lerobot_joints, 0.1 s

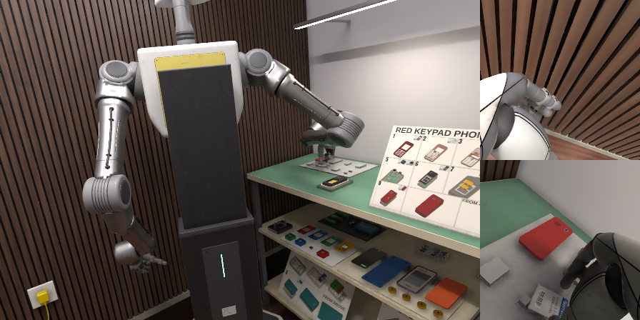R joints -27 45 4 108 12 -58 71, 357 -640 875, 8 6 -99, 58 -82 0, 21, tips 15 25 122, 17 77 124, 7 47 80, -11 43 71. L joints -41 12 -19 83 14 2 68, 168 249 623, 36 -66 -66, -63 -69 36, 104, tips 9 10 133, 25 -112 135, 6 -113 135, -11 -113 131. Torso joints 876. Base. Camera -1014 68 1319, 95 -18 -25, -22 -97 -11
{"right_j1.pos": -27.0, "right_j2.pos": 45.5, "right_j3.pos": 4.4, "right_j4.pos": 108.3, "right_j5.pos": 12.2, "right_j6.pos": -58.3, "right_j7.pos": 71.0, "right_grip.pos": 20, "right_thumb_x.pos": 15.4, "right_thumb_y.pos": 24.8, "right_thumb_z.pos": 122.5, "right_index_x.pos": 17.0, "right_index_y.pos": 76.6, "right_index_z.pos": 123.7, "right_middle_x.pos": 7.0, "right_middle_y.pos": 46.7, "right_middle_z.pos": 80.0, "right_ring_x.pos": -10.6, "right_ring_y.pos": 43.2, "right_ring_z.pos": 71.1, "left_j1.pos": -41.2, "left_j2.pos": 12.2, "left_j3.pos": -19.3, "left_j4.pos": 82.9, "left_j5.pos": 14.5, "left_j6.pos": 1.8, "left_j7.pos": 67.6, "left_grip.pos": 100, "left_thumb_x.pos": 8.8, "left_thumb_y.pos": 9.9, "left_thumb_z.pos": 133.1, "left_index_x.pos": 24.9, "left_index_y.pos": -112.4, "left_index_z.pos": 134.9, "left_middle_x.pos": 6.4, "left_middle_y.pos": -112.6, "left_middle_z.pos": 135.3, "left_ring_x.pos": -11.4, "left_ring_y.pos": -113.3, "left_ring_z.pos": 131.3, "t1.pos": 876.3, "forward.pos": 0.0, "left.pos": 0.0, "turn_left.pos": 0.0}

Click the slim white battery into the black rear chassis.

{"right_j1.pos": -26.8, "right_j2.pos": 45.3, "right_j3.pos": 4.2, "right_j4.pos": 107.9, "right_j5.pos": 12.1, "right_j6.pos": -58.2, "right_j7.pos": 70.9, "right_grip.pos": 20, "right_thumb_x.pos": 15.5, "right_thumb_y.pos": 24.7, "right_thumb_z.pos": 122.5, "right_index_x.pos": 17.0, "right_index_y.pos": 76.4, "right_index_z.pos": 123.7, "right_middle_x.pos": 6.9, "right_middle_y.pos": 46.7, "right_middle_z.pos": 80.1, "right_ring_x.pos": -10.7, "right_ring_y.pos": 43.2, "right_ring_z.pos": 70.7, "left_j1.pos": -41.3, "left_j2.pos": 12.2, "left_j3.pos": -19.3, "left_j4.pos": 82.9, "left_j5.pos": 14.5, "left_j6.pos": 1.8, "left_j7.pos": 67.6, "left_grip.pos": 100, "left_thumb_x.pos": 8.8, "left_thumb_y.pos": 9.9, "left_thumb_z.pos": 133.1, "left_index_x.pos": 24.9, "left_index_y.pos": -112.5, "left_index_z.pos": 134.8, "left_middle_x.pos": 6.5, "left_middle_y.pos": -112.5, "left_middle_z.pos": 135.3, "left_ring_x.pos": -11.4, "left_ring_y.pos": -113.3, "left_ring_z.pos": 131.3, "t1.pos": 876.2, "forward.pos": 0.0, "left.pos": 0.0, "turn_left.pos": 0.0}
